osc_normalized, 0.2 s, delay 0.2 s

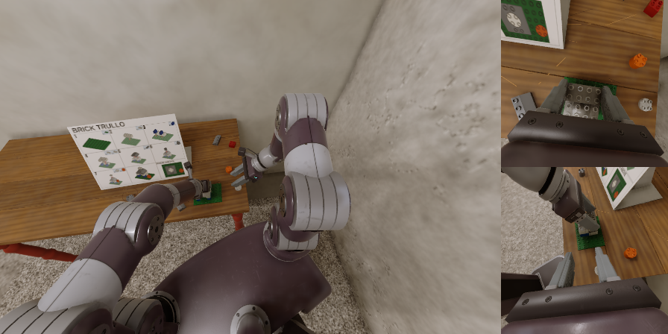R 358 -177 140, 29 66 -69, 92 -40 0, 40. L 450 -50 58, 49 -21 -85, -39 -92 1, 62. Base. Camera 2 -37 794, 48 -28 -83, -51 -86 0

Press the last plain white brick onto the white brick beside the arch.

[-0.002, 0.001, 0.001, 0.000, 0.000, 0.000, 0.14, 0.001, -0.004, -0.005, 0.039, -0.030, 0.000, -0.11, 0.000, 0.000, 0.000]
